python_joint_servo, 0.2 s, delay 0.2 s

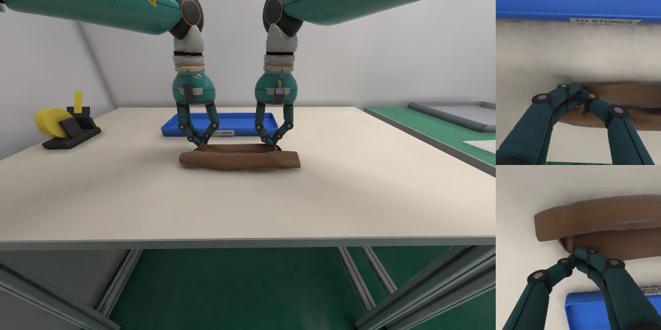R joints 94 30 -80 61 89 -79 -38, 577 -58 44, 1 1 -100, 2 100 1, 0, tips 0 -7 146, 12 3 147, -12 3 148. L joints 88 36 -71 66 -99 84 -43, 580 118 44, 1 2 -100, -1 -100 -2, 0, tips 0 6 146, 12 -4 148, -12 -5 147. Torso joints 460. Base. Head 0 34. Camera 195 0 225, 83 0 -56, 0 -100 0
right.servo_j([1.640, 0.524, -1.390, 1.073, 1.547, -1.379, -0.660])
right.gripper.move(0.000)
right.move_thumb(0.000, -0.007, 0.146)
right.move_index(0.012, 0.003, 0.147)
right.move_middle(-0.012, 0.003, 0.148)
left.servo_j([1.531, 0.632, -1.237, 1.154, -1.725, 1.473, -0.747])
left.gripper.move(0.000)
left.move_thumb(0.000, 0.006, 0.146)
left.move_index(0.012, -0.004, 0.148)
left.move_middle(-0.012, -0.005, 0.147)
torso.move(0.460)
base.move(0.000, 0.000, 0.000)
head.move(0.001, 0.600)

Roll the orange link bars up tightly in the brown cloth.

right.servo_j([1.640, 0.624, -1.377, 1.328, 1.534, -1.404, -0.501])
right.move_thumb(0.000, 0.017, 0.133)
right.move_index(0.012, -0.015, 0.137)
right.move_middle(-0.012, -0.016, 0.138)
left.servo_j([1.517, 0.731, -1.225, 1.395, -1.715, 1.508, -0.607])
left.move_thumb(0.000, -0.016, 0.133)
left.move_index(0.012, 0.017, 0.137)
left.move_middle(-0.012, 0.014, 0.137)
